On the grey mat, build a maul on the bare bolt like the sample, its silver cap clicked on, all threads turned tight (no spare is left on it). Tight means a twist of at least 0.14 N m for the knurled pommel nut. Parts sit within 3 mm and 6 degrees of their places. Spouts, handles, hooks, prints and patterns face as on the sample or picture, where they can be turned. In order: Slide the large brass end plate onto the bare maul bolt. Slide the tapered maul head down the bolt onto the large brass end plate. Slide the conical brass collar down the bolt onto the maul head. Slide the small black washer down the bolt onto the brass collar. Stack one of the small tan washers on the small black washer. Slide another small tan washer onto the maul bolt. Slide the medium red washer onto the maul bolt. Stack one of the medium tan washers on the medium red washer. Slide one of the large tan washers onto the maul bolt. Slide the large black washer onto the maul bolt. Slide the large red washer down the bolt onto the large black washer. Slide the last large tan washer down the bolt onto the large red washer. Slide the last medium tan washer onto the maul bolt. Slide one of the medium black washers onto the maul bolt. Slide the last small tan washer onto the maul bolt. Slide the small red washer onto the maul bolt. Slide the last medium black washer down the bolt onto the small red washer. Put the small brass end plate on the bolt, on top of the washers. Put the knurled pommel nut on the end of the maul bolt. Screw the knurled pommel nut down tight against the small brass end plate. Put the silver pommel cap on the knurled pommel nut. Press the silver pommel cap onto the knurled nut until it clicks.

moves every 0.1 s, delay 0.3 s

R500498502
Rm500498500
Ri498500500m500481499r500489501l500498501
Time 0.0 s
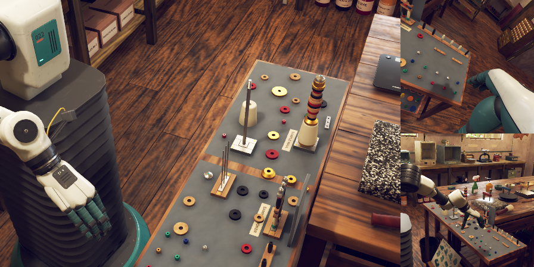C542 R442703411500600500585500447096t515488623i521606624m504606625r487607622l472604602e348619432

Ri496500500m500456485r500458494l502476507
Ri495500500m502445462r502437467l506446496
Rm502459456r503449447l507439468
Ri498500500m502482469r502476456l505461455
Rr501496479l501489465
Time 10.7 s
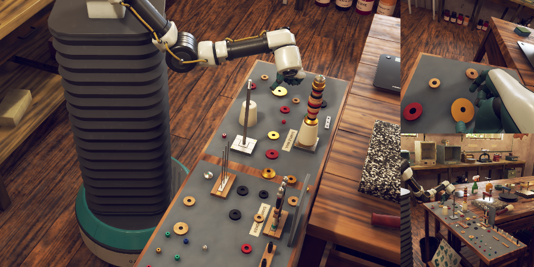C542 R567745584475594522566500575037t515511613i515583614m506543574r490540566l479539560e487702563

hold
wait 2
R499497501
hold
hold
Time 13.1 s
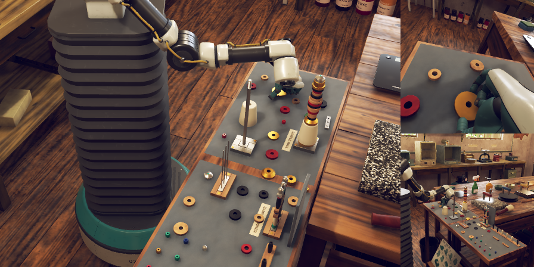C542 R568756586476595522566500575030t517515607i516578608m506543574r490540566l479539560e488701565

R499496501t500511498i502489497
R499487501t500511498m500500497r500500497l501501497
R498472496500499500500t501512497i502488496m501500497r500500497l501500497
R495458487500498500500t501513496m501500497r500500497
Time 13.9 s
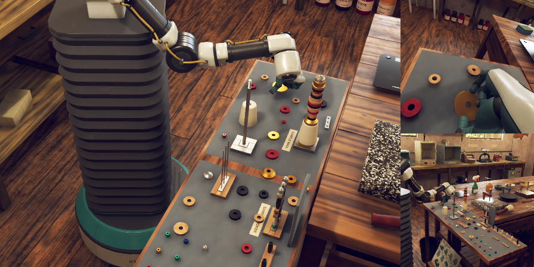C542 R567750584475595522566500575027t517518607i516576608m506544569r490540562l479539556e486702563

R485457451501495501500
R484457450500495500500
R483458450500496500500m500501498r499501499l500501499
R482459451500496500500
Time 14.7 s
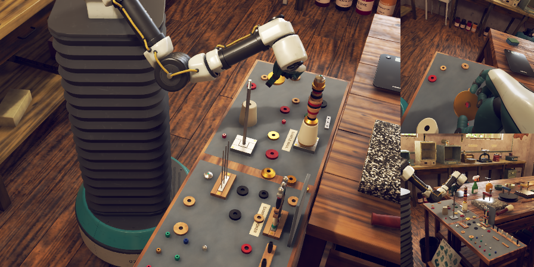C542 R556712545473594520556499583027t517518608i516577608m506544563r490541557l478541552e483693526

R479468464
R484476475499499500500
R490485486
R495492495
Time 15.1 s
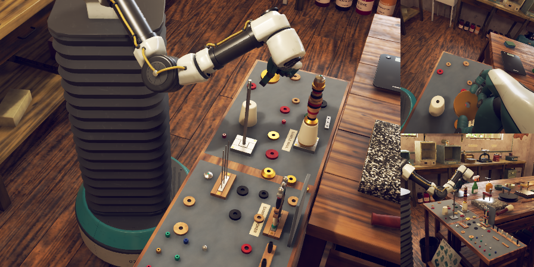C542 R547697526473594518553499585028t517518608i516577608m506545562r490542556l478542551e477681508

hold
hold
hold
hold
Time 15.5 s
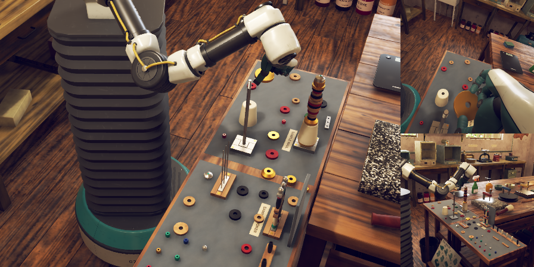C542 R543690518473595517552500585028t517518608i516577608m506545562r490542556l478542551e474674501

R490498501
R481499501
R477499500
R479499501
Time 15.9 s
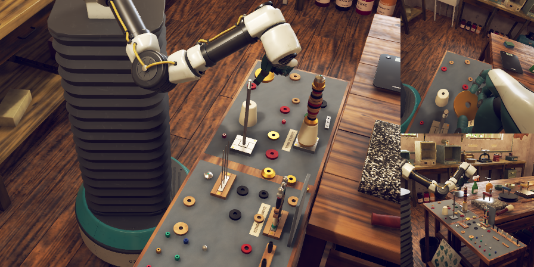C542 R543690518472595517552500585028t517518608i516577608m506545562r490542556l478542551e474674501

R486501501
R493504501
R498506501
R500507502
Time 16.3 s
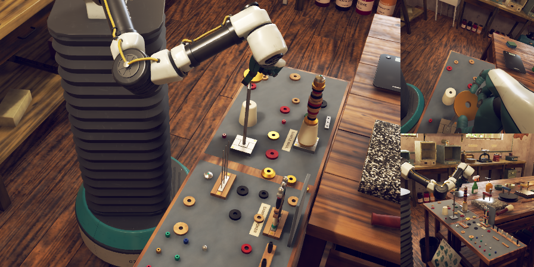C542 R536691518472595517552500585028t517518608i516577608m506545562r490542556l478542551e463670494

R500508502
R499510501
R499519501
R499530501
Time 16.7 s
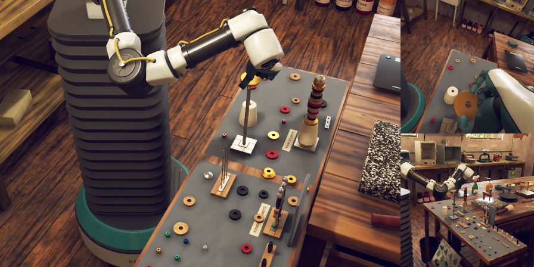C542 R534694518472595517552500585028t517518608i516577608m506545562r490542556l478542551e460669492

R500542501
R500550501
R500554502
R499553501
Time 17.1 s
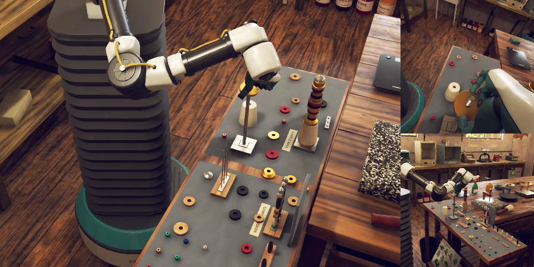C542 R534704518472595517552500585028t517518608i516577608m506545562r490542556l478542551e459673494

R499553501
R499553501
R500551502
R500546501
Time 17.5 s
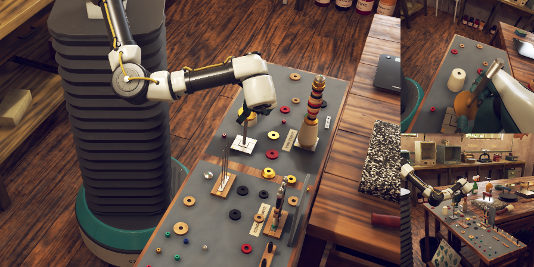C542 R534727518472594517552500585028t517518608i516577608m506545562r490542556l478542551e459684501

R500535501
R499524501t499509497i501491498r500501500
R499507501t499503499i500497499
R499496501t500499500i500501500r500499500
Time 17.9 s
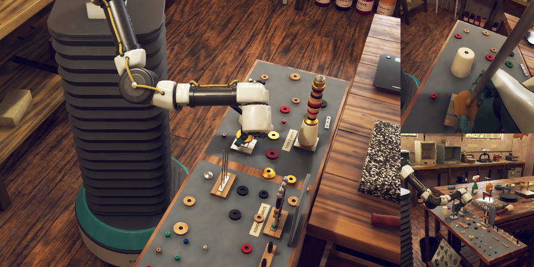C542 R534748518472594517552500585028t517518608i516577608m506545562r490542556l478542551e462693511

Rt500497502i500503502r500499500
Rt500494505i499506506
Rt499495504m500499505r500500503l500498504
Rt498496503m500498507r500499504l500499503
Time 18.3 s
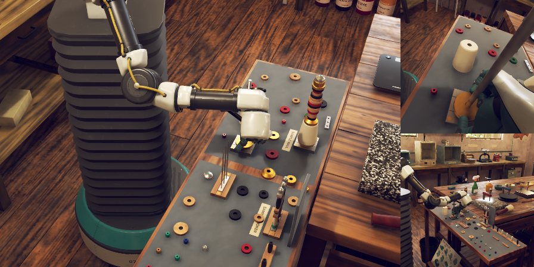C542 R534751518472595517552500585028t517518607i516577608m506545562r490542556l478542551e463695513

Rm500499509r500499507l501498506
R503497499m500500506l500500503
R510495495m500501504r500500504l500500503
R520487493500501500500t500502499i500498500m500501503r500500503l501499503
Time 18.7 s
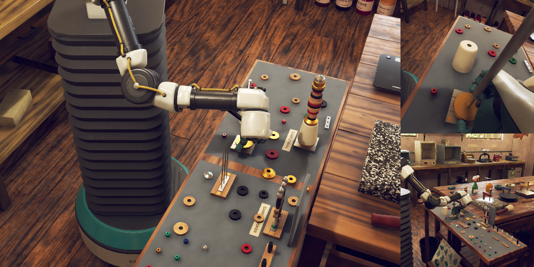C542 R534751518472595517552500585036t516512612i515583614m506543568r490541560l478541554e463695513

R528477495499503501500t500507498i500494499m500500501r500500501l501499502
R530467504497507502500t500502500i500498500m500500501r500500501l501499502
R525461517495510503500t500506500i500494499m500500498r500500499l500500499
R517460526494513503500t501509499i502491498m500500497r500500497l500500497
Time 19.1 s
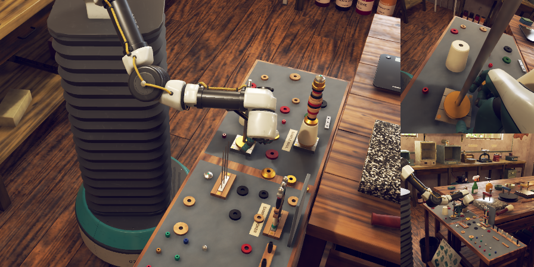C542 R539748516472595517553500585035t515512612i515582614m506544574r490540565l479539558e468693514

R511463532494515502500t501511498i502489497m500500497l501500497
R506469535494516501500t501508498m500500497r500500497l501501497
R502474537494518500500t500494497i499506497m500500503r500500503l500500503
R497479537495520499500t500489498i499511498r500500502l500500502
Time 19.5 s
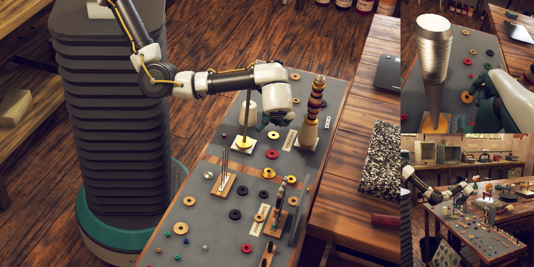C542 R549733522471595515565508575022t515521611i516573612m506544572r490540563l479539557e474692516

R492483537496522497500i499510499
R485490533499524496500r500500502l500500502
R479500529503525495500
R475510521507524494500
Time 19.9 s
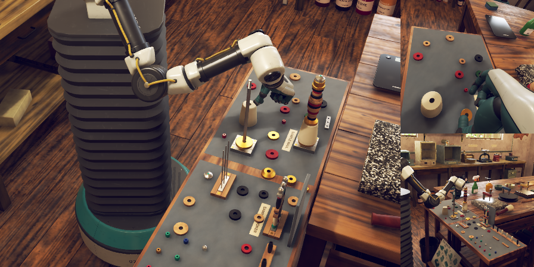C542 R550724536476596514582513555028t516517608i516577609m506544574r490540565l479539558e468698520

R476520512509521494500
R482524505508514496500
R491524502505507498500
R498517501502503499500
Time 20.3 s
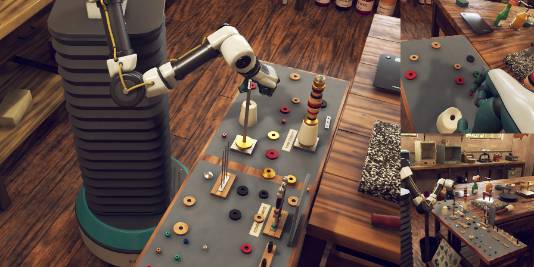C542 R542725547490596525597504525032t516514608i516579609m506544574r490540566l479539560e452705523

R500509502
hold
hold
hold
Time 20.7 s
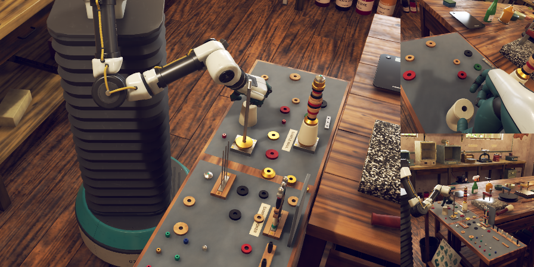C542 R539734548496595532599500515032t516514608i516579609m506544574r490540566l479539560e439706523

R501506500
R501512501
R501513501
R500511501
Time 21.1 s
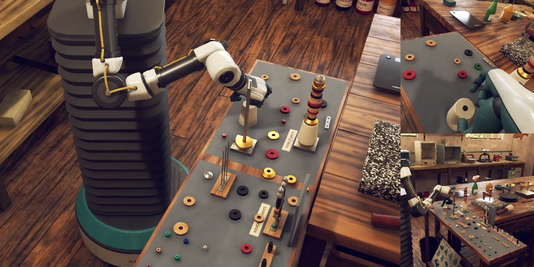C542 R539734548495595532599500515032t516514608i516579609m506544574r490540566l479539560e439707523

R500507501
R500504501t500504499i500495499
R500502501t500505499
R500502501
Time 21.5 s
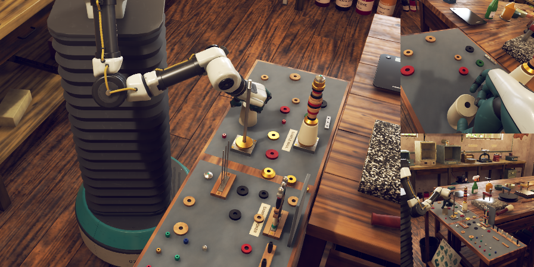C542 R539740548495595532599500515032t516514608i516579609m506544574r490540566l479539560e439708526

Ri501494499
Rt501504499i500499499
Rt500501499i500498499
Rt501506498i501494498m500500498r500500498l500500498
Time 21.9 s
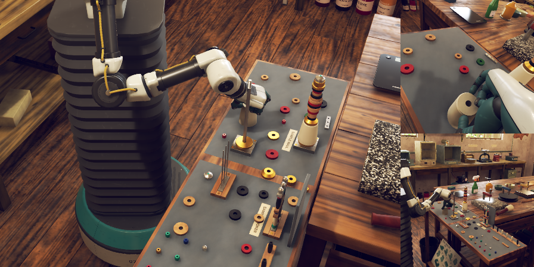C542 R539741548495595532599500515026t516519607i516575608m506544574r490540566l479539560e438709527

Rt501510497i502489496m500500497r500500497
Rt501512497i502488496m500500497l501500497
Ri502487496m500500497r500500497l501501497
R501499502t500513497m500500497r500500497
Rm500500497l500500498
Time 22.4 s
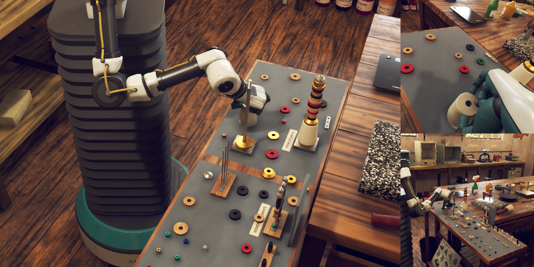C542 R539741548495595532599500515024t517520607i517573607m506544572r490540565l479539558e438709527

Rm500500497r500500497l500500498
hold
Ri502487495m500500497r500500497l500501498
hold
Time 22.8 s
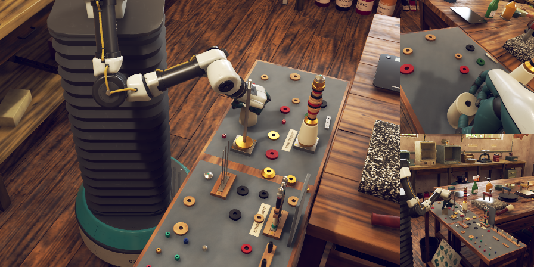C542 R539741548495595532599500515024t517520607i517573608m506544569r491540561l479540555e439709527

R500494501m500500497r499501498l500501498
R500484501
R502468501499498500500
R505452501497494500500t501513496m500501499r500501499l500501499
R510440497496488500500
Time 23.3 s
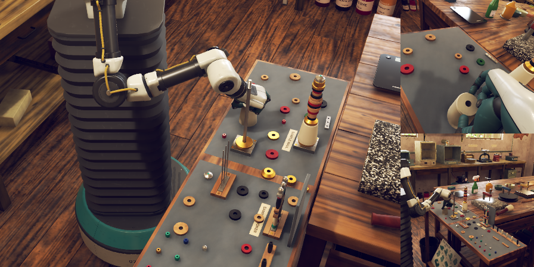C542 R539741548495595532599500515024t516520607i516573608m506544565r490540558l479541553e439709527

R515437490495483501500
R517437480496480501500r500501499
R517439472498479502500
R513441466500479502500
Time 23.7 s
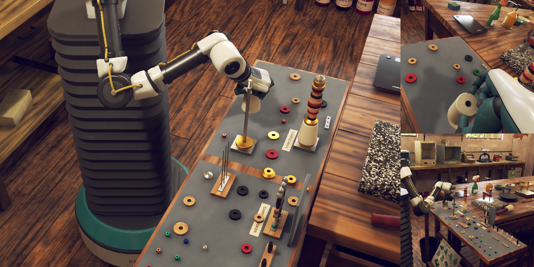C542 R540727548494595529598500520024t516520607i516573608m506544563r490541557l478542551e446704519

R509441462502479501500
R502444461503479500500
R495449461505481500500
R491458466505484500500
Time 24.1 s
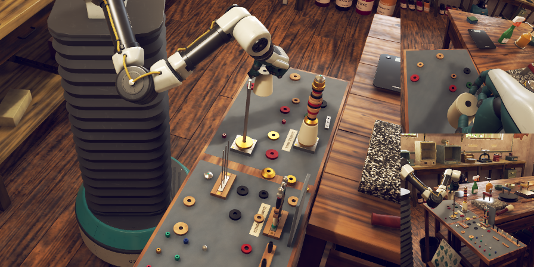C542 R547700536483596521587504549024t517520607i516573608m506545563r490542556l478542551e463686505

R490470474504488501500
R492483486502493501500
R496492495
hold
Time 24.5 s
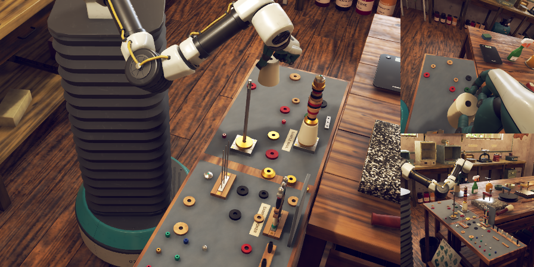C542 R546680520478595522571500571024t517520607i516573608m506545563r490542556l478542551e471670497

hold
hold
hold
hold
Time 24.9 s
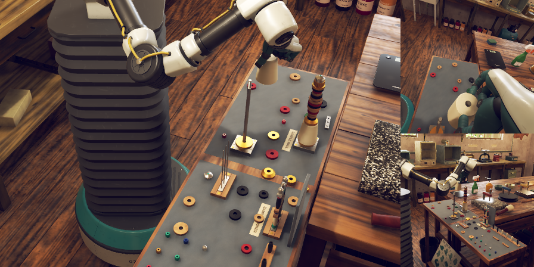C542 R544676516476594522566500575024t517520607i516573608m506545563r490542556l478542551e472667496

R498499502
hold
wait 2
R490498502
R480498504
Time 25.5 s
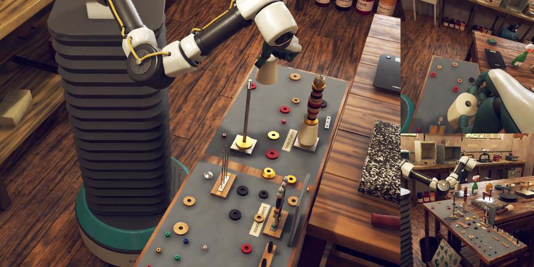C542 R544677516476594522566500575024t517520607i516573608m506545563r490542556l478542551e472667496

R476498505499500500500
R478498505
R484499504
R490501504500500501500
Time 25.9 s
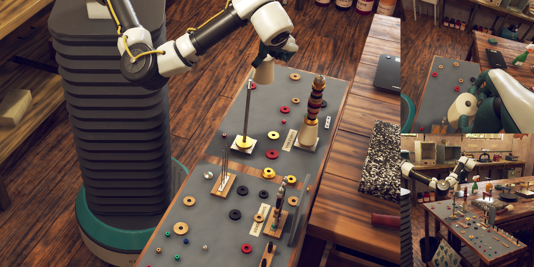C542 R541677517476594522566500575024t517520607i516573608m506545563r490542556l478542551e466665493

R496504503
R499506501
R500507500
R500509501
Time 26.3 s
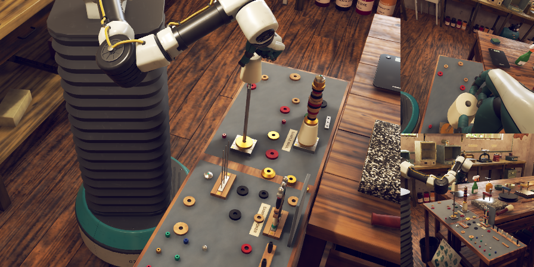C542 R534677518475595521566500575024t517520607i516573608m506545563r490542556l478542551e457657487

R500517501
R500527501
R500539501
R499548501
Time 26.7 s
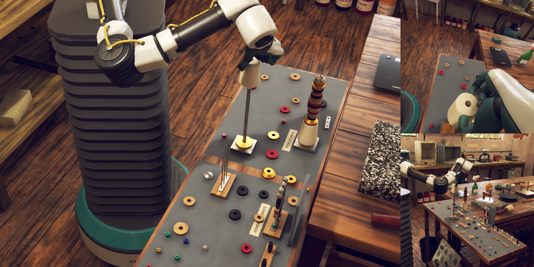C542 R534681518475594521566501575024t517520607i516573608m506545563r490542556l478542551e455657486

R499552501
R500553501
R500554502
R500553502
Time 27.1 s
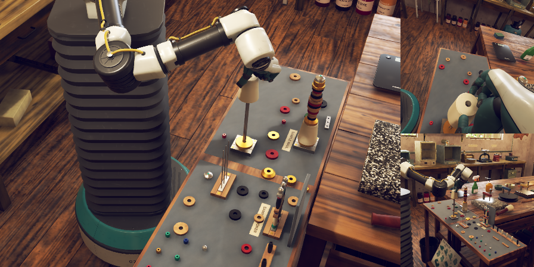C542 R534696518475594521566501575024t517520607i516573608m506545563r490542556l478542551e453663488

R499551501
R499547501
R499535501
R500522501t500510497i502490497r500501500
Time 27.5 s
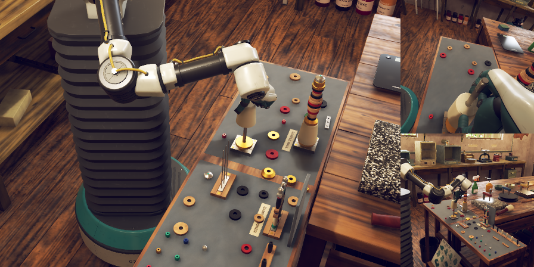C542 R534719518475594522566501575024t517520607i516573608m506545563r490542556l478542551e453677495

R500510501t500503499i501497499r500501500
R500501501t500499500i500501500r500499500
Rt499497500i499503500r500499500
Rt499495501i499505500
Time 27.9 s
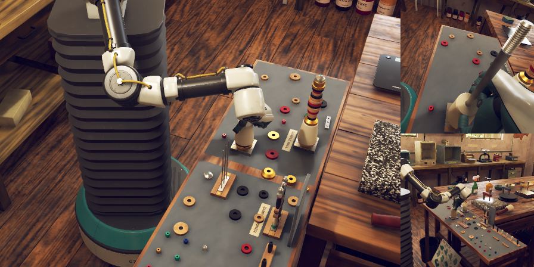C542 R534733518474594522566501575024t517520607i516573608m506545563r490542556l478542551e454686502

hold
Rt500499500m500499505r500498502l500500502
Rm500499506r500499506l501498505
R503497498m500500506r500499505l501497505
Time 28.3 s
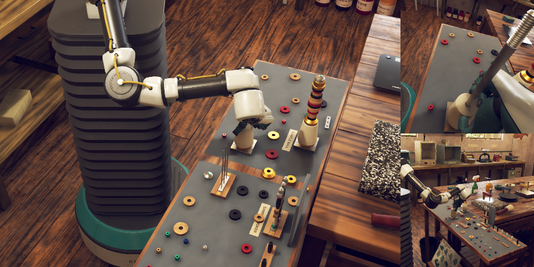C542 R534735518475594521566501575029t516517607i516576608m506545563r490542556l478542551e454687502

R509495493m500500506r500500504l501498505
R517494483500502500500m500500505l500500503
R524496472500508500500r500500502l500500502
R526502462500517499500m500500502r500500502l500500502
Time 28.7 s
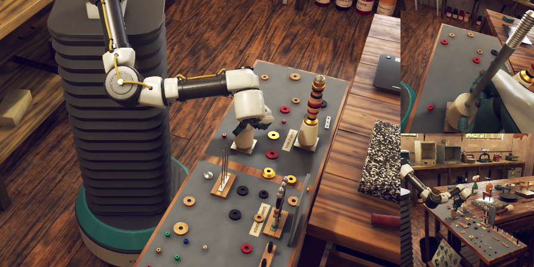C542 R534735517475594521566501575030t516516608i516578608m506544569r490540561l479540555e454687502

R523512455499526499500r500500502
R518521454499530499500r500500502
R513528460499529499500r500500502
R508528472500522499500
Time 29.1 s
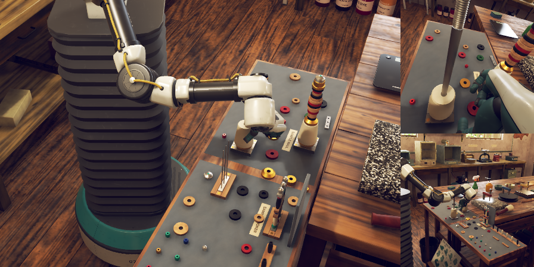C542 R543734507478594524574500567030t516516607i516578608m506544573r490540563l479539559e463686504

R503524488500512500500
R500516498499504500500
hold
R499500501
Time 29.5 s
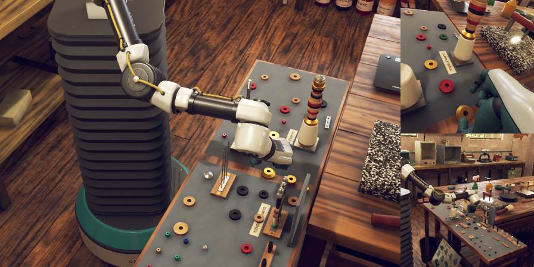C542 R550745491488594531594500535030t516516607i516578608m506544574r490540566l479539559e466685505

hold
hold
hold
hold
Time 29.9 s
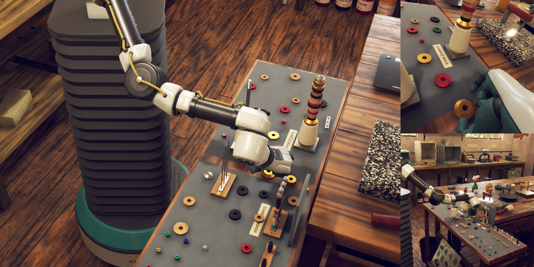C542 R550749490489595531595500532030t516516607i516578608m506544574r490540566l479539559e467686506

hold
R499497501
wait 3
R500505502
R500513502
R499515502
R499511501
R499506501
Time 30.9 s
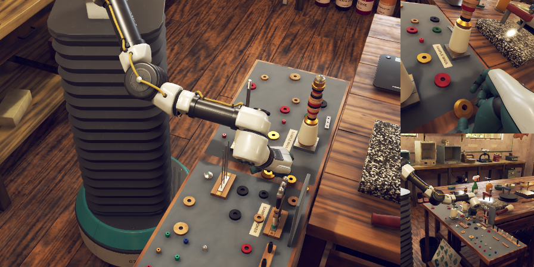C542 R550749490489595531595500532030t516516607i516578608m506544574r490540566l479539559e467686507

R499503502t500503499i500496500
R499500501t501504499
R499500502i501495499
Rt501505500i501495500
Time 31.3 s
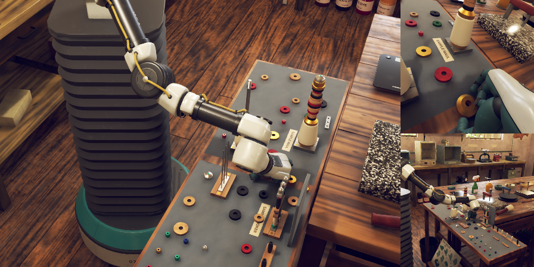C542 R550755490489594531595500532030t516516607i516578608m506544574r490540566l479539559e471687509

Ri500495500
Rt500501500i501495500
Ri500498499
Rt500504499i501495498m500500497r500500498l500500498
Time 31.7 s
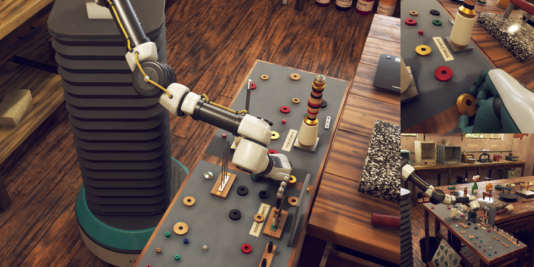C542 R550756490489595531595500532025t517519606i517574607m506544574r490540566l479539559e472687510

R498495501t500509498i501493497r500500497
R498487501i501492497m500500497l501500497
R499473502500499499500t500509498m500500497r500500497
R498456505500496499500t501505499i501494499m500500497r500500497l501501498
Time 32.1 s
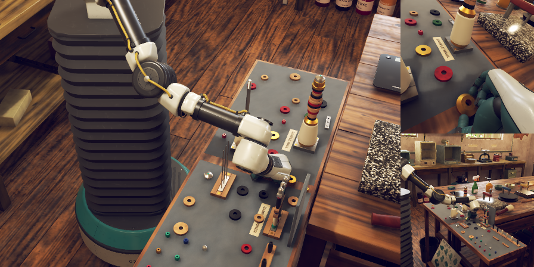C542 R550756490489595531595500532022t517520606i517571607m506544573r490540566l479539559e472687510

R495444511500490500500i501495499m500500497l500500498
R493437517500485500500t501506498i501494498m500500497r500500497l500500498
R492437521500481500500t500507498i501493498m500500497l500500498
R491437523500479501500t500508497i501492497m500500497r500500497l500501498
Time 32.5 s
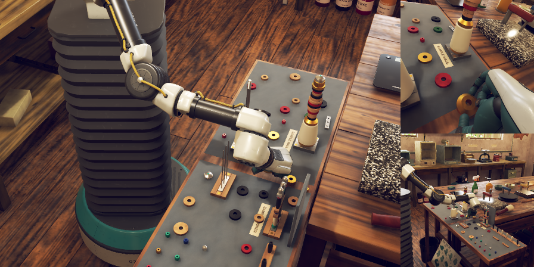C542 R550748491489595530594500534021t516521607i517570607m506544569r491540562l479540556e466686506

R490437525501478501500t500509497i501491497m500500497l500501498
R488438526501477500500t501510496i502490496m500501498r499501498l500501498
R487440526501478500500m500501498
R487444526501479500500l500501499
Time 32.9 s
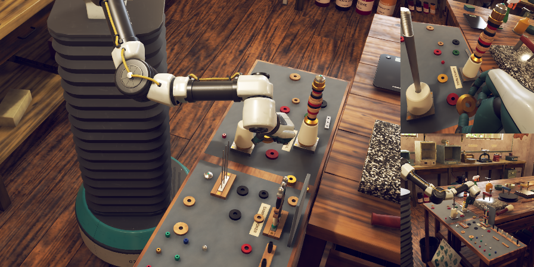C542 R547723498482595526583501556020t517522607i517570608m506544565r491540559l479540553e463679499

R488453523501483500500i501490496r500502499
R491466518500487500500
R494479511500492501500
R497490506
